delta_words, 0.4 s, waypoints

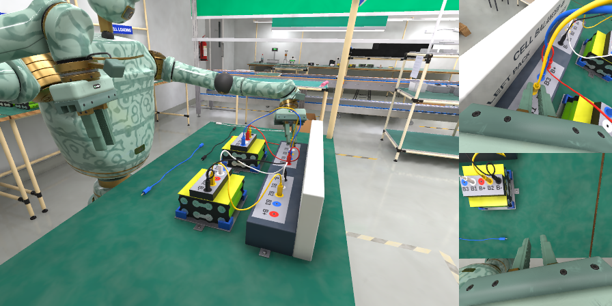R -248 182 452, 15 99 -2, -14 0 -99, 21. L 229 313 813, 0 71 -70, -100 -1 -1, 12. Base. Camera 431, 1 41 91, 100 -1 0

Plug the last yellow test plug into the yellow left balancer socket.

R right 0 L left 1 down 18 near 2 close 12
